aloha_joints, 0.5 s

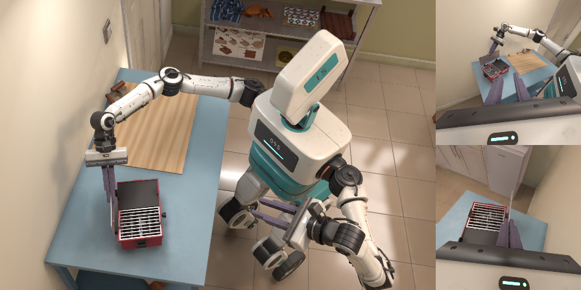R joints 104 36 -99 52 -51 69 -50, 678 -198 210, 31 56 -77, 88 -48 0, 2. L joints 87 59 -31 97 -52 91 -3, 409 189 443, 20 -85 -49, -91 -35 23, 30. Torso joints 287. Base. Camera 892 489 1434, -42 -43 -80, -79 61 8
[1.513, 1.024, -0.533, 1.693, -0.915, 1.587, -0.059, 0.23, 1.812, 0.624, -1.726, 0.907, -0.894, 1.197, -0.869, 0.01, 0.287, 0.000, 0.000, 0.000]

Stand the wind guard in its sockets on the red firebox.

[1.512, 1.024, -0.533, 1.691, -0.915, 1.587, -0.060, 0.23, 1.782, 0.628, -1.724, 0.913, -0.896, 1.174, -0.883, 0.01, 0.287, 0.000, 0.000, 0.000]
